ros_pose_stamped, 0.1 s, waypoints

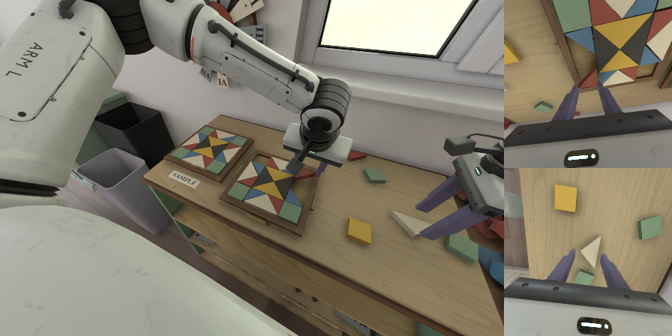R 482 -239 65, 0 0 -100, 100 -1 0, 63. L 519 41 70, 43 -2 -90, 5 100 0, 47. Base. Head 27 46. Camera 141 36 424, 62 31 -72, 45 -89 0
right_pose: {position: {x: 0.4822, y: -0.2389, z: 0.0654}, orientation: {x: -0.710, y: -0.704, z: -0.001, w: 0.001}}
right_gripper: {position: 0.0627}
left_pose: {position: {x: 0.5185, y: 0.0415, z: 0.0700}, orientation: {x: 0.024, y: 0.976, z: -0.007, w: 0.219}}
left_gripper: {position: 0.0471}
base: {forward: 0.0000, left: 0.0000, turn_left: 0.000}
head: {pan: 0.469, tilt: 0.808}

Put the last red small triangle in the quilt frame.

right_pose: {position: {x: 0.4822, y: -0.2394, z: 0.0653}, orientation: {x: -0.710, y: -0.704, z: -0.001, w: 0.000}}
left_pose: {position: {x: 0.5026, y: 0.0436, z: 0.0680}, orientation: {x: -0.002, y: 0.976, z: -0.001, w: 0.219}}
left_gripper: {position: 0.0421}
head: {pan: 0.487, tilt: 0.797}
